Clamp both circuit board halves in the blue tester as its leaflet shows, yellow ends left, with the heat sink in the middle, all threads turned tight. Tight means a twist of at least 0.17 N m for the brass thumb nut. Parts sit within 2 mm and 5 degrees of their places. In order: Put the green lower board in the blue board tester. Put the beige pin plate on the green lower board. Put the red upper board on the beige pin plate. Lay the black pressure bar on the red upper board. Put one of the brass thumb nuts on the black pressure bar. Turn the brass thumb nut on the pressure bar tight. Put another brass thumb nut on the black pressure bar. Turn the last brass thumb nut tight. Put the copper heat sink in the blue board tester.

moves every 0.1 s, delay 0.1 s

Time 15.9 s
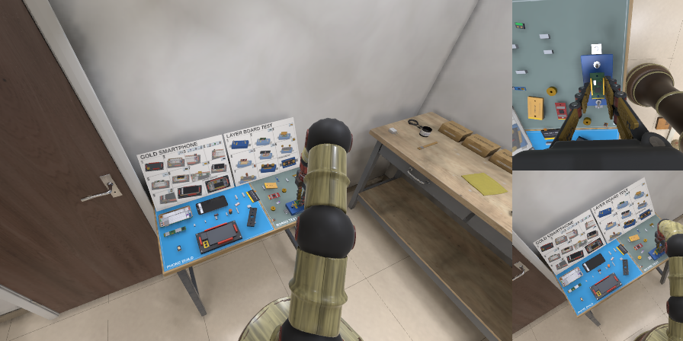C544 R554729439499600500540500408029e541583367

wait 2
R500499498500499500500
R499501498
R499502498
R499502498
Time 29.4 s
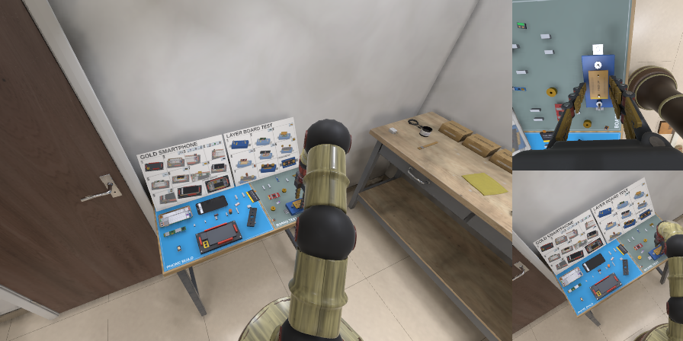C544 R553728439501600506541505409044e539579363

R461477520518500499500
R454490524515500500500
R451504527507500501500
R453514525499500501500
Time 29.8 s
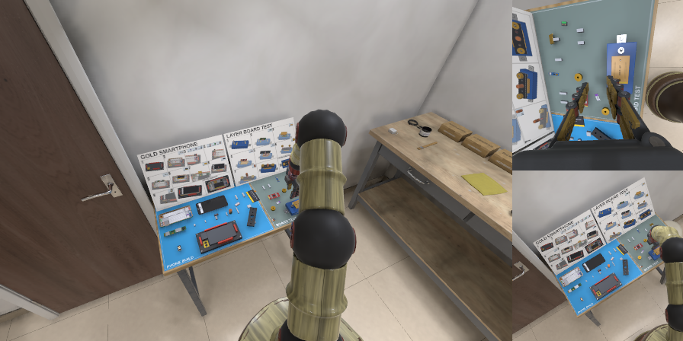C544 R540721447502596527541524412038e532574361

R461521521490500501500
R470524514484500501500
R482521507481500502500
R491516501483501502500
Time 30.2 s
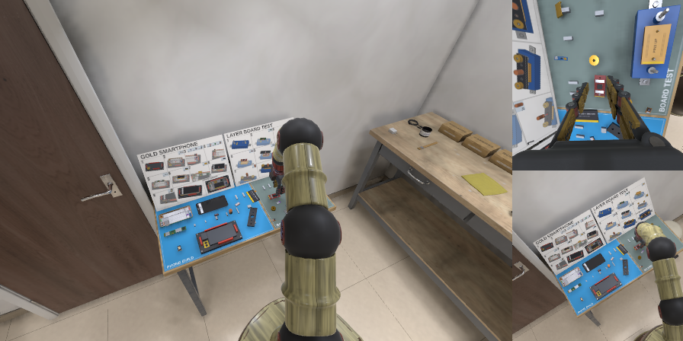C544 R523730456501599513540511409038e523590372

R498508498490500501500
hold
R500498497
hold
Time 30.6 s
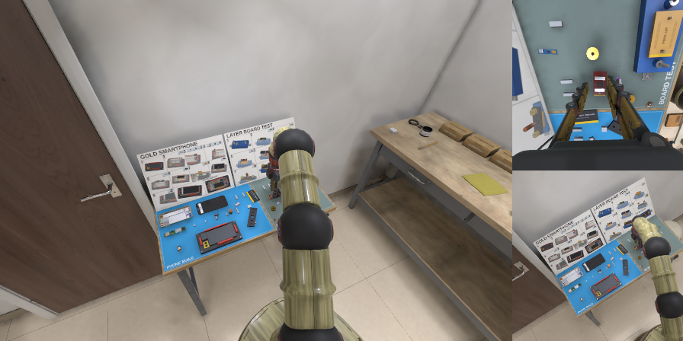C544 R522734455500600500540500408038e523596374

R499499499500500500500
hold
hold
R501501497500504500500
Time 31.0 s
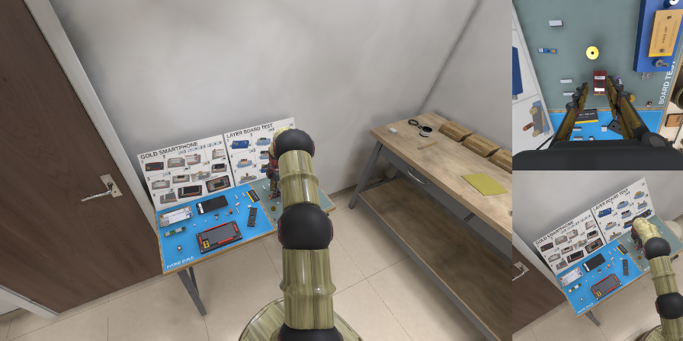C544 R521734456500600500540500408038e523596375

R502504495500506500500
R502507495500505500500
R501508497
R500506498
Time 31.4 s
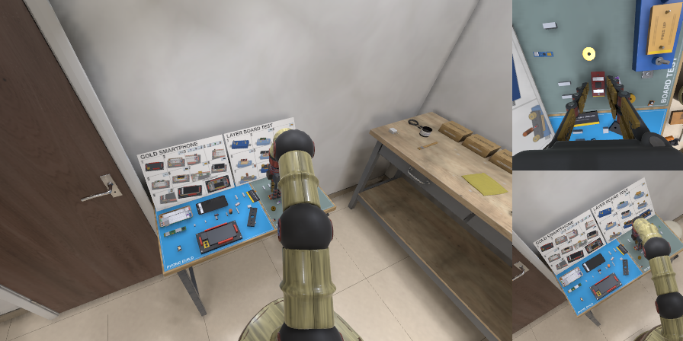C544 R522736455500600500535500406038e523598375

R499503498
hold
hold
hold
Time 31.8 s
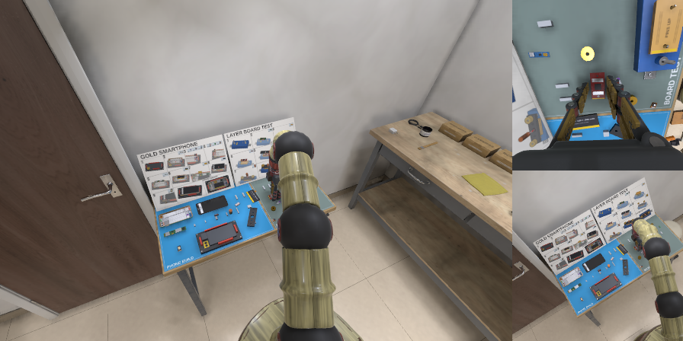C544 R522738455500600500535500406038e523598376

hold
R501498499
R501499499501501500487
hold
R500498498
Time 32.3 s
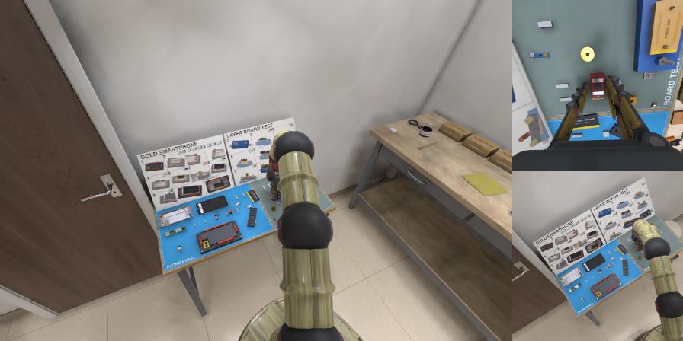C544 R522738455500600500534500406038e523598376

hold
hold
hold
hold
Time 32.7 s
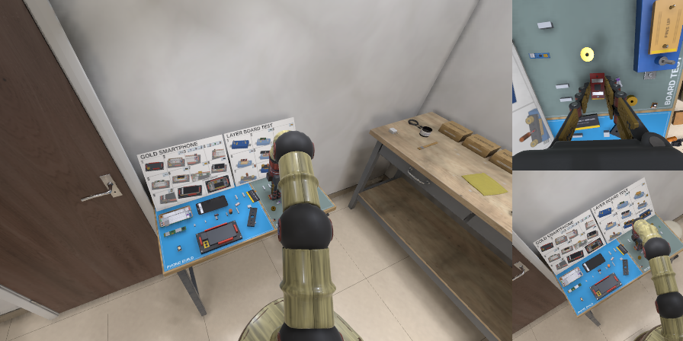C544 R522738455500600501534500406029e523598376

hold
R501489498
R505480496
R516471491500499500500
R527470484
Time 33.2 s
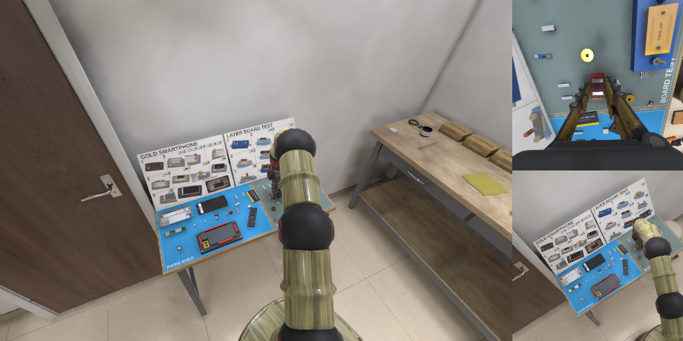C544 R525733453500600501534501406029e525593373

R538473479500498500500
R542478477499498500500
R545486475499498500500
R544492476499498500500
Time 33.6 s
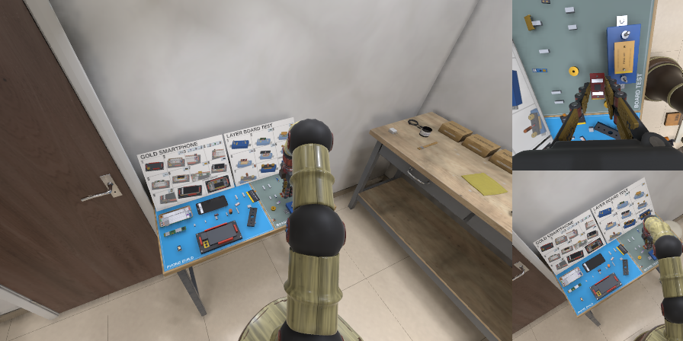C544 R538725447500600501536501407029e531585369

R539501479500498499500
R532507483500498499500
R519512488
R509512494
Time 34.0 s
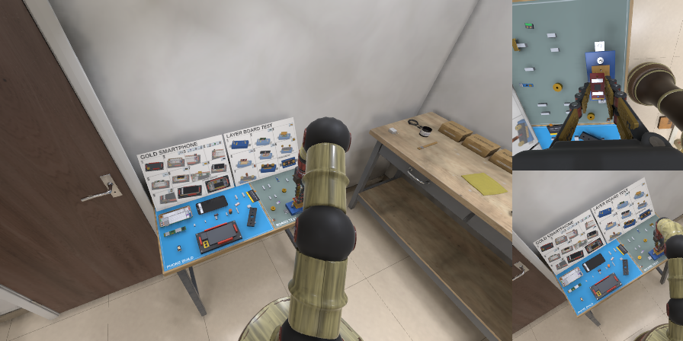C544 R553727439499600500539501408029e540582366

R502508497500499499500
R500504498
R500501498
hold
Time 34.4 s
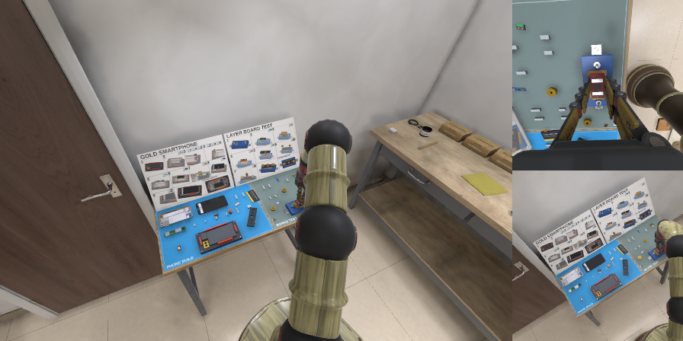C544 R554730438500600500540500408029e541584366

hold
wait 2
R499499499
R499500498
R499501498
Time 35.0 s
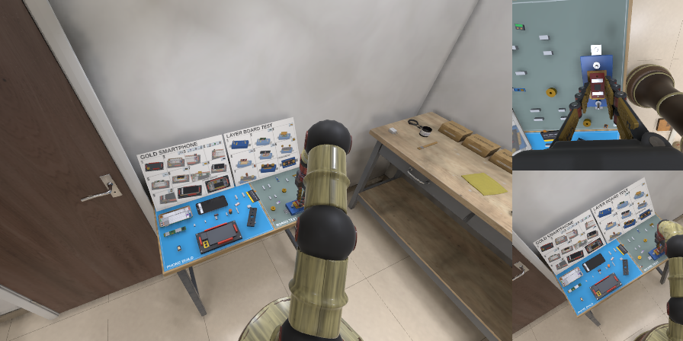C544 R554730439500600500540500408029e541584367

R500502498501500501500
R500502499
R500502499
hold
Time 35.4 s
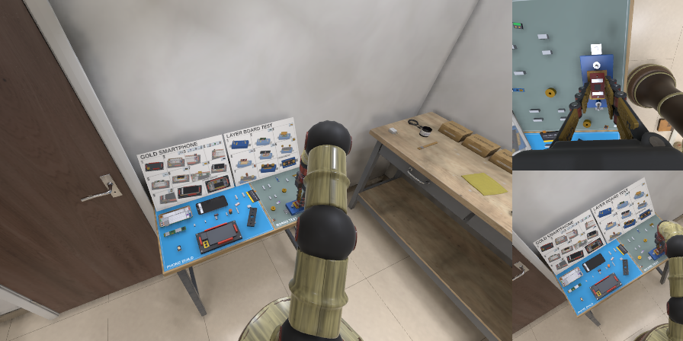C544 R554732438499600501540501408029e541585367

hold
R500499498500500499510
R500499498500500500507
hold
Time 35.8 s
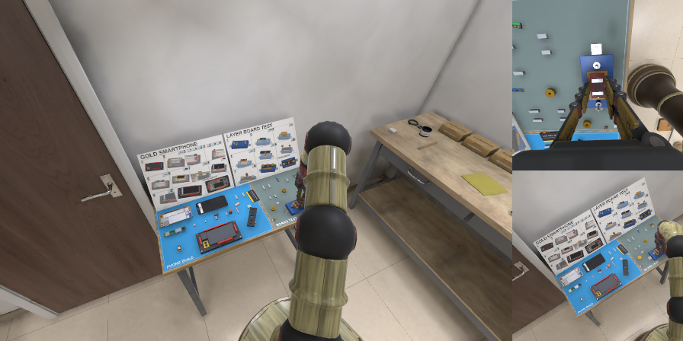C544 R554732439500600500540500408029e541585367

hold
hold
R500499498
R499495498501500499500
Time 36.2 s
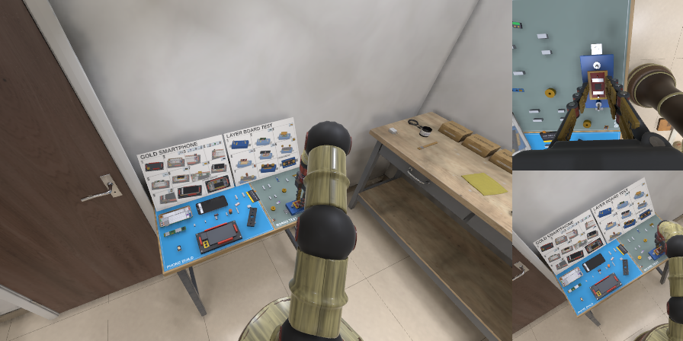C544 R554732439499600501540501408036e541585367

R497486497502499499500
R488479496504496500520
R473477493507492500500
R458484488508488499500
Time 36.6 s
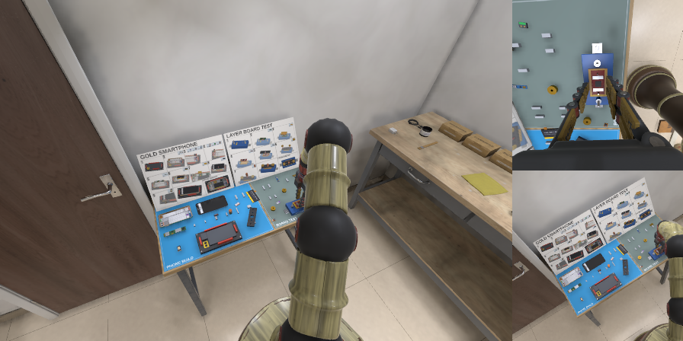C544 R552728438500600503542503409037e540581364

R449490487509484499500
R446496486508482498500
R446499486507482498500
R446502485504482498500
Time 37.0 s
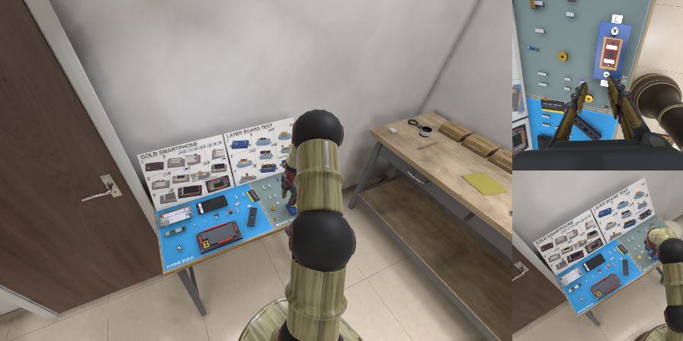C544 R531724433500599516562513422050e527571358

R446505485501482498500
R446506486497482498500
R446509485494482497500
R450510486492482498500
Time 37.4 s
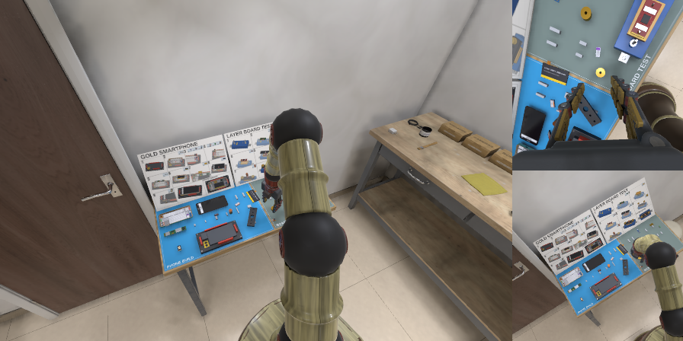C544 R513726429499599517577511438056e518571357

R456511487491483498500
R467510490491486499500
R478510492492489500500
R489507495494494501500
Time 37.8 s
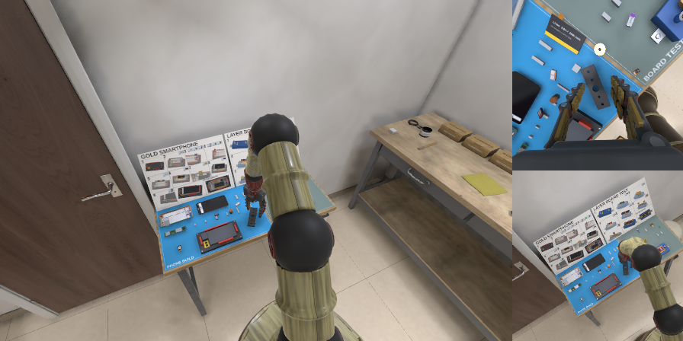C544 R494731423501600504591501458056e507577360

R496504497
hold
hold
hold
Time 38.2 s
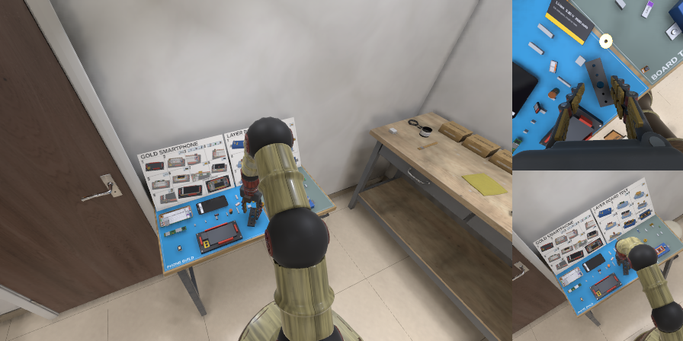C544 R492734422500600500592500461056e506579361

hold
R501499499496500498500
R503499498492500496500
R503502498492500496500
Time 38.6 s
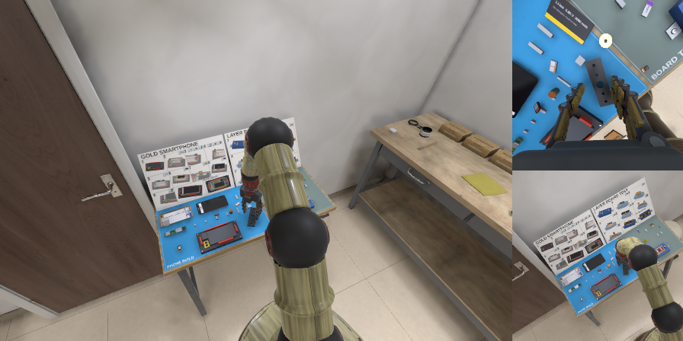C544 R493734423500600498592499461056e506579362

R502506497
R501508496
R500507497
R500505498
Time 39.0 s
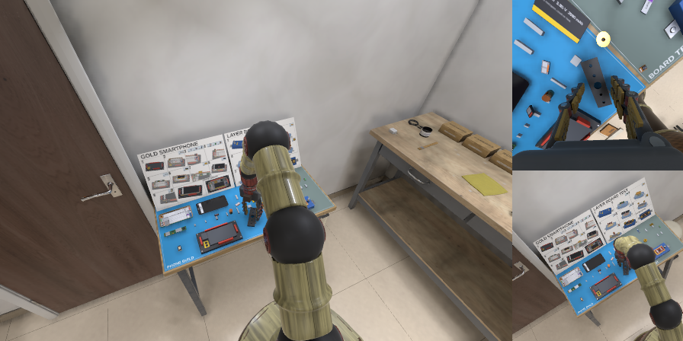C544 R493736422504600491592493462056e505583364

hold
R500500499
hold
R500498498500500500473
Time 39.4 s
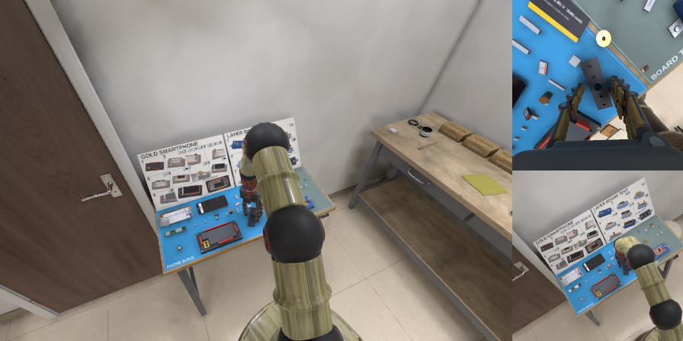C544 R493738422504600491592493462056e505585365

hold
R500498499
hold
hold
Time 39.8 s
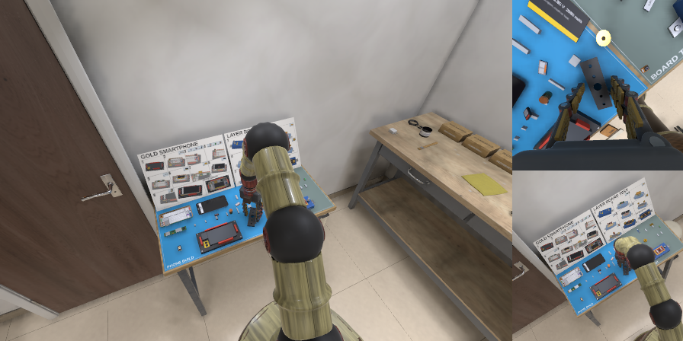C544 R493738422504600491592493462054e505585365

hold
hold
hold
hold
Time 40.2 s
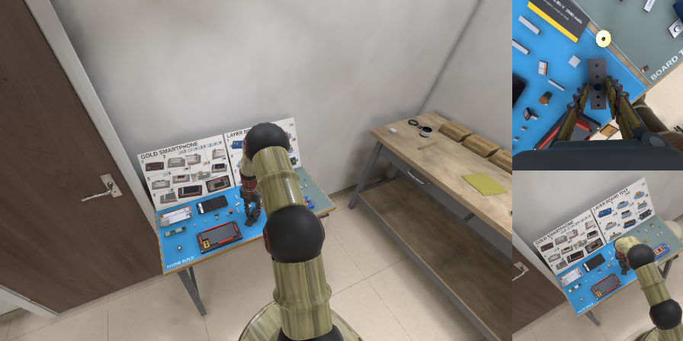C544 R493738422504600491592493462035e505585365

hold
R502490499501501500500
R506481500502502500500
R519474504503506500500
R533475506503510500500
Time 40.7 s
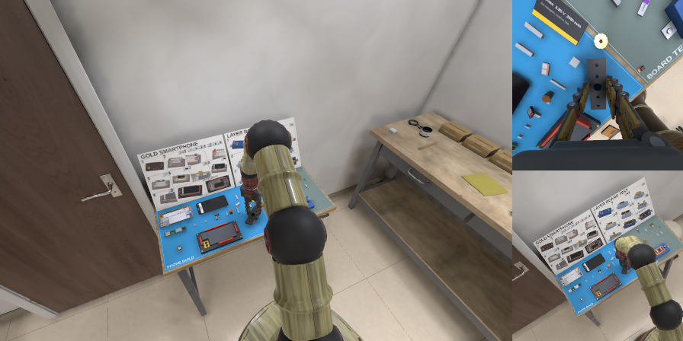C544 R497733422504600493591494458035e507580363

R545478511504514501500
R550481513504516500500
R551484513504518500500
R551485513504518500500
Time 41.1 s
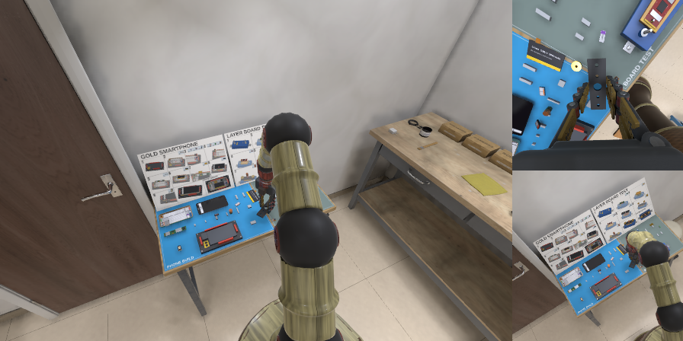C544 R515725428502600498580497440035e518575361

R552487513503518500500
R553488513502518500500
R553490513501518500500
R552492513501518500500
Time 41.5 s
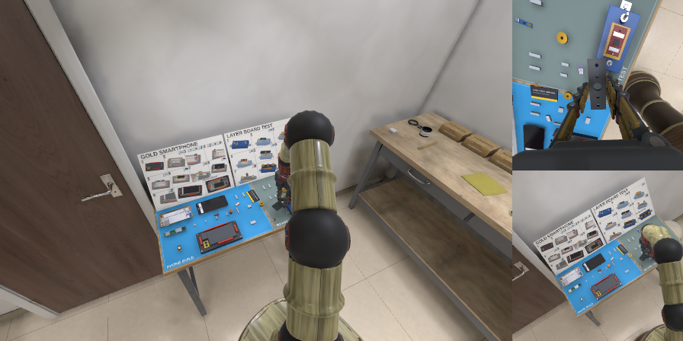C544 R533722433501600500564500423035e528575361

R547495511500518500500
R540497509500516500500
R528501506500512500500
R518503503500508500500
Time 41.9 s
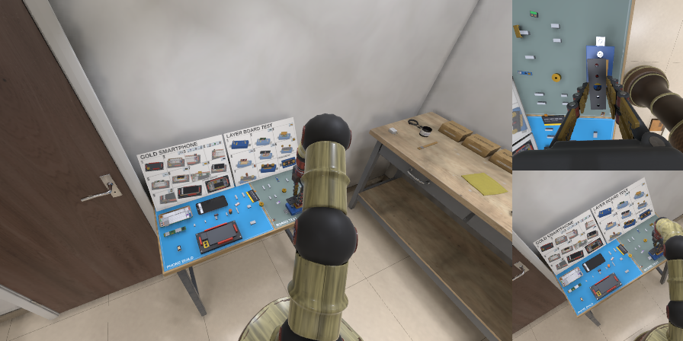C544 R551721438500600500544500410035e539578363

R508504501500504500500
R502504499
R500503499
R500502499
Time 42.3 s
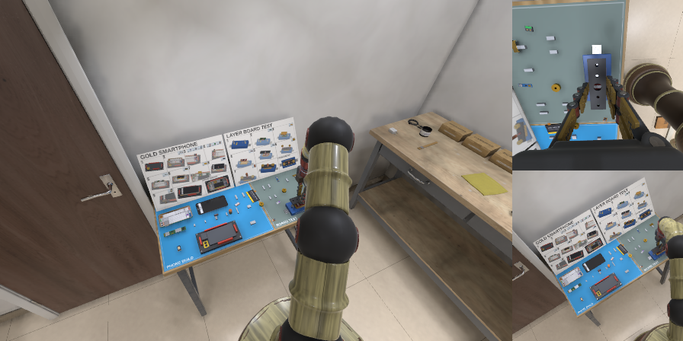C544 R554723439500600500540500408035e540580364

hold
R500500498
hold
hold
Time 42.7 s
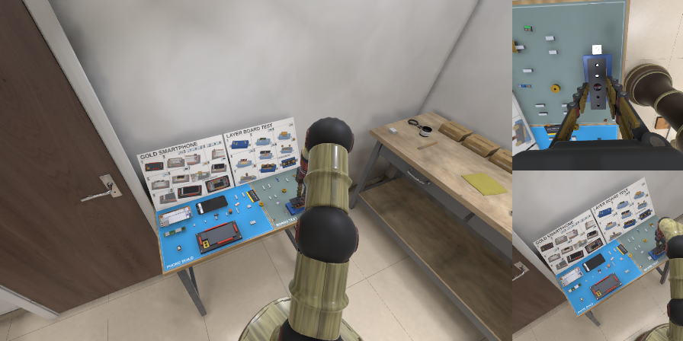C544 R554725439500600500540500408035e541581364

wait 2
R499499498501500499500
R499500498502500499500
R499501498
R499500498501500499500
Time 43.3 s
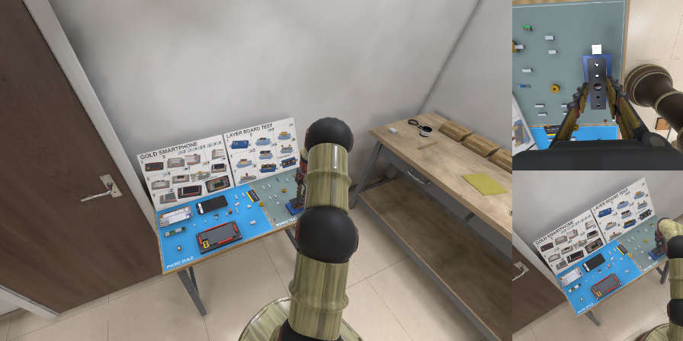C544 R553725438500600501540501408035e540581364

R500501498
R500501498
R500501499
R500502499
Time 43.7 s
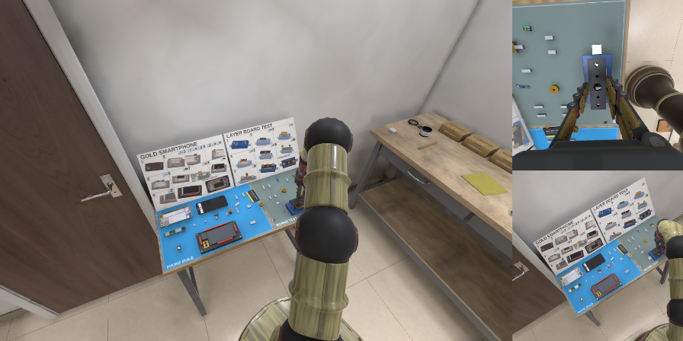C544 R553726438501600501540501408035e540581365

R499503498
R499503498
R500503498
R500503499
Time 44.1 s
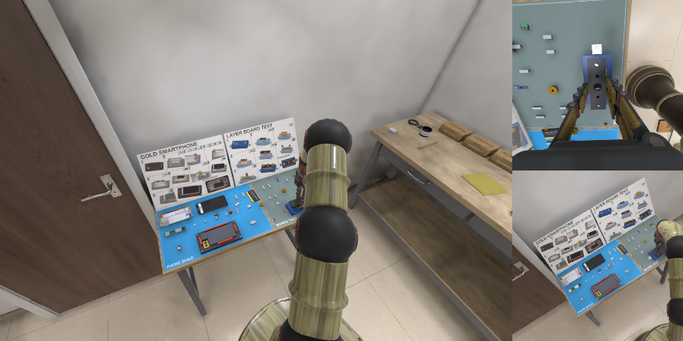C544 R553728438501600502540501408035e540582365

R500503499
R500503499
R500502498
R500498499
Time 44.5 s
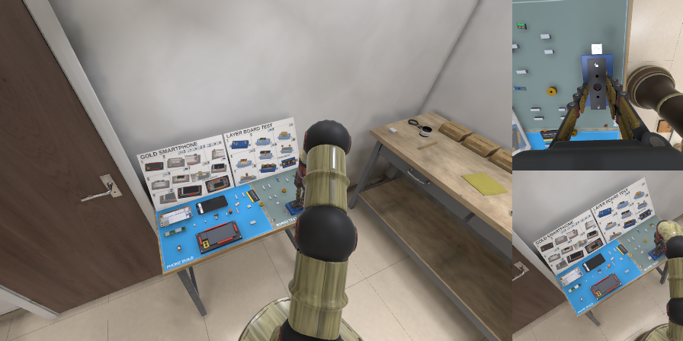C544 R553730439501600501540501409036e540584366

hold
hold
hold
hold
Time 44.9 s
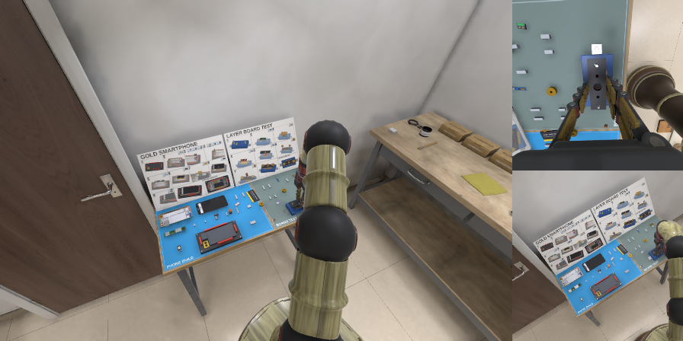C544 R553730439501600501540501408035e540584366

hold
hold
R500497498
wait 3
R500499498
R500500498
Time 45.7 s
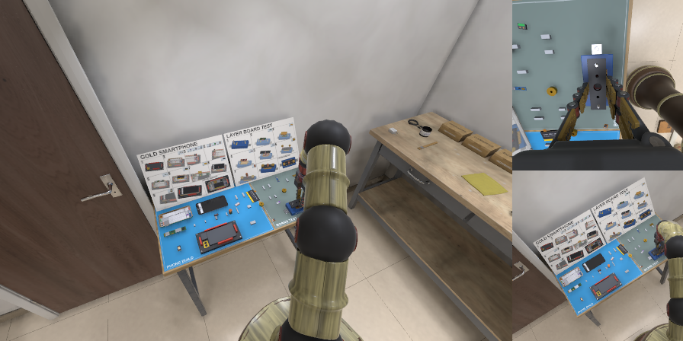C544 R553729438501600502540501408035e540583366

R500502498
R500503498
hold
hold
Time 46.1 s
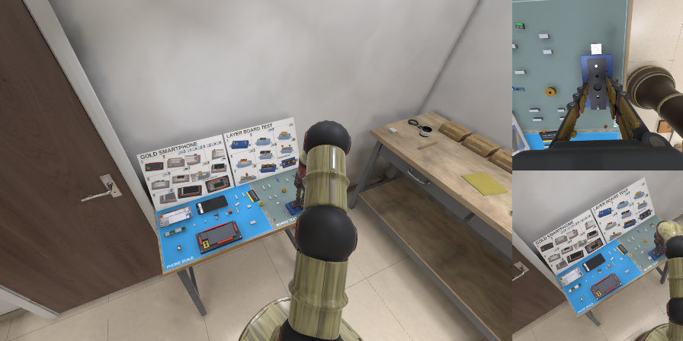C544 R553731438501600501540501408036e540584366

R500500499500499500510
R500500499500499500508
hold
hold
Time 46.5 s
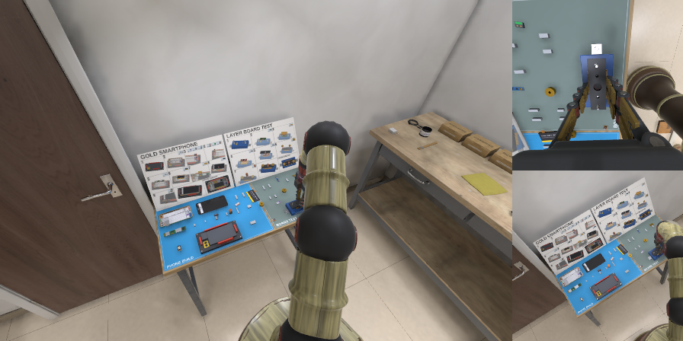C544 R554731439501600501541501409035e540585367

hold
hold
hold
hold
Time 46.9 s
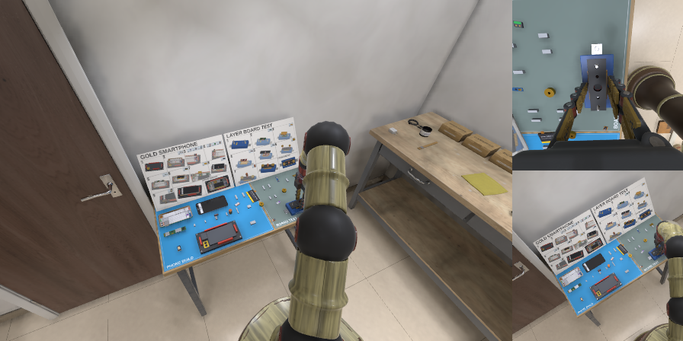C544 R553732438501600501541501409044e540585366

R499495498501501500500
R498486498502502500500
R495477499504504501492
R483473500508512501500
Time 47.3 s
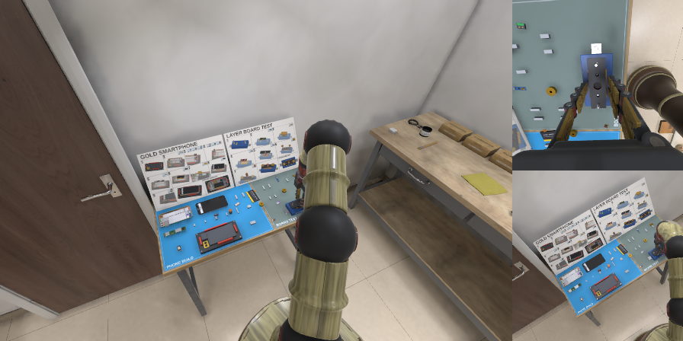C544 R553729438501600503539502408044e540583365

R469476501512520502500
R454485502513526504500
R448494502512529506500
R446503502508530507500
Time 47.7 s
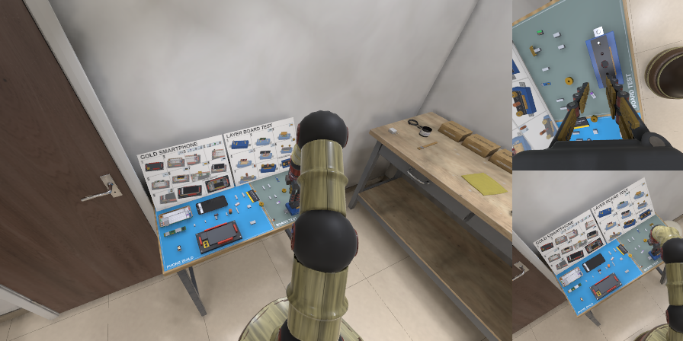C544 R537721440501598520506520402036e531572359

R447508503504531508500
R447513502498531508500
R449515501494531508500
R455516500490530507500
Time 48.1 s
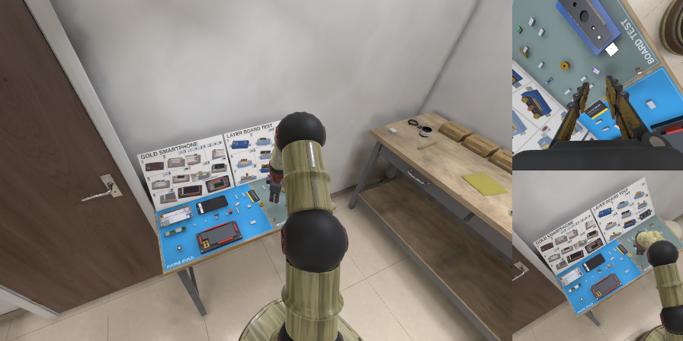C544 R516727441501598519463518409036e520576361

R464516499487529505500
R477514499487523503500
R487511498489515502500
R495506498494507502500
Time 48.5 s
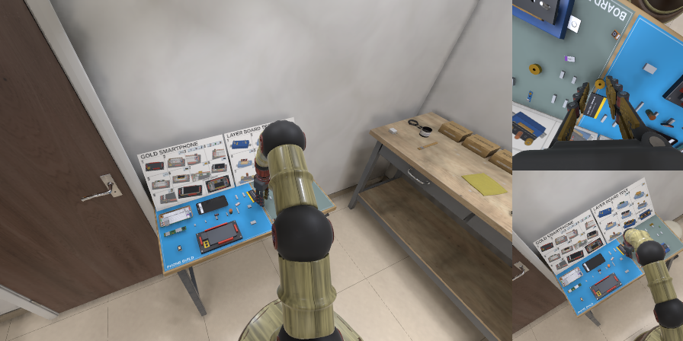C544 R506733440501600502435502424036e514586367

R498502498
hold
hold
hold
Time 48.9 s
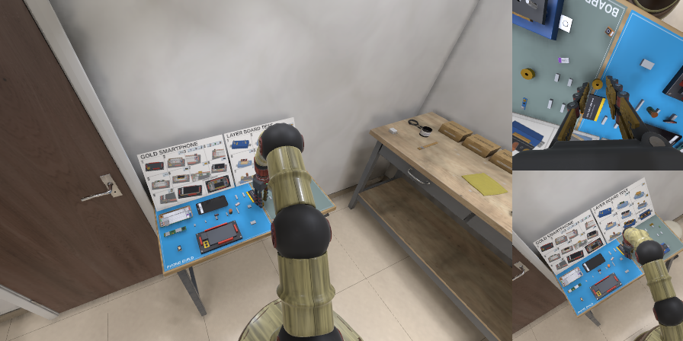C544 R505734440499600500434500425036e514587368

hold
hold
hold
R500500499500500499500
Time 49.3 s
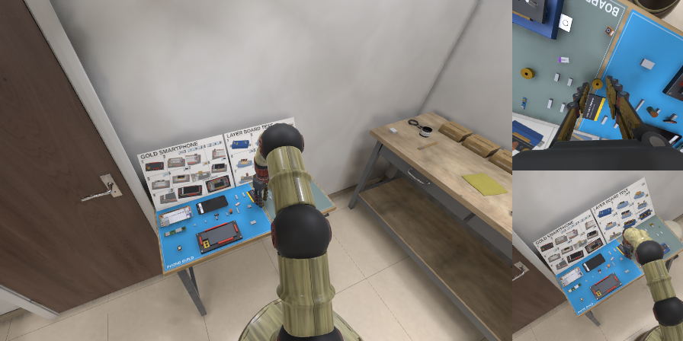C544 R505734440499600500434500425036e514587368

R500503499
R500508499
R500510499
R501508498
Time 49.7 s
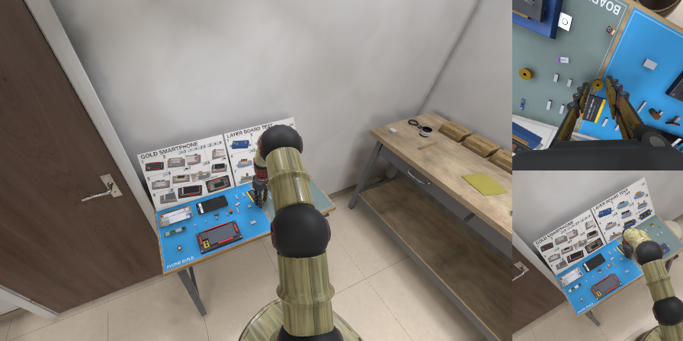C544 R505736441500600500434500425036e514589369

R500503498
hold
hold
hold
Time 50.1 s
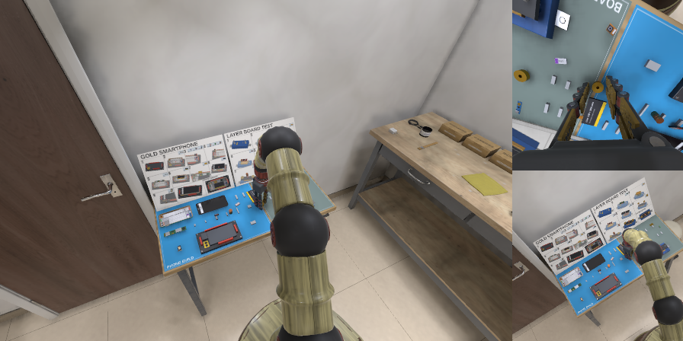C544 R505738441500600500434500425036e513591370

R500498499500500500478
hold
hold
hold
hold
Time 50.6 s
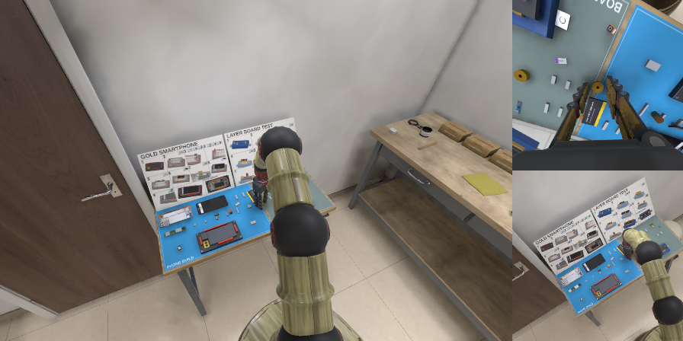C544 R505739441500600500434500425035e513591370

hold
hold
hold
hold
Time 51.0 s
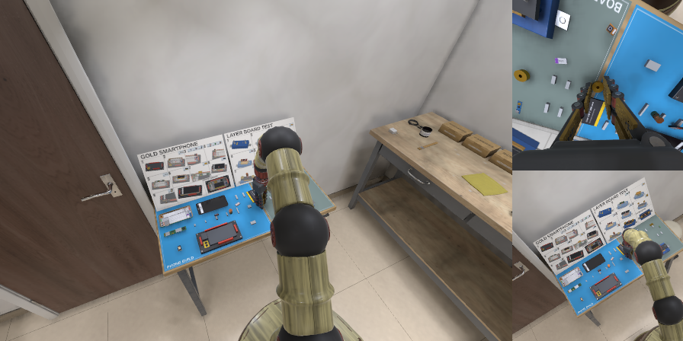C544 R505739441500600500434500425023e513591370

hold
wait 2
R502488498500498500500
R507478497500494500500
R519470496500483500500
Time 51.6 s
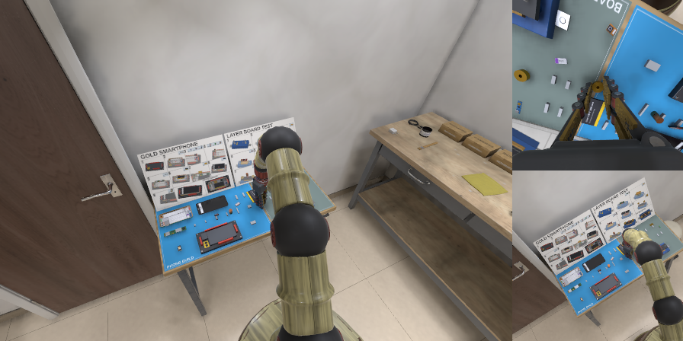C544 R506738440500600500434500425022e514590369

R532471492500472500500
R543473491500464500500
R548477490500461499500
R549481490499460499500
